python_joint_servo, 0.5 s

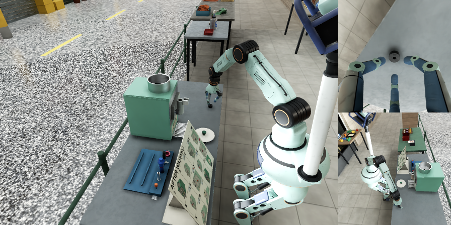R joints 50 47 84 12 38 -71, 359 -465 803, 7 -7 -100, 98 21 5, 48, tips 0 -32 146, 28 16 147, -27 16 146. Torso joints 242. Base. Camera 302 924 1714, 21 -78 -59, -97 -24 -4
arm.servo_j([0.874, 0.817, 1.473, 0.215, 0.662, -1.234])
arm.gripper.move(0.048)
arm.move_thumb(0.000, -0.032, 0.146)
arm.move_index(0.028, 0.016, 0.147)
arm.move_middle(-0.027, 0.016, 0.146)
torso.move(0.242)
base.move(0.000, 0.000, 0.000)

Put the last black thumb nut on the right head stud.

arm.servo_j([0.870, 0.855, 1.483, 0.228, 0.614, -1.246])
arm.gripper.move(0.047)
arm.move_thumb(0.000, -0.030, 0.146)
arm.move_index(0.026, 0.015, 0.147)
arm.move_middle(-0.026, 0.015, 0.146)
